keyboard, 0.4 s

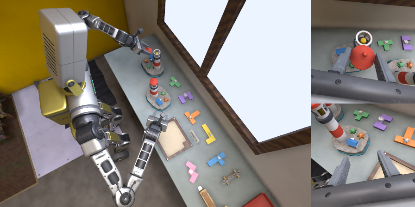R 35 986 332, 23 67 71, 95 0 -31, 60. L -48 924 760, 66 73 18, 26 0 -96, 50. Base. Camera 1175, 0 92 38, 100 0 0

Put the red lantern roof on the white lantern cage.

L> d47 f6 w13 x6
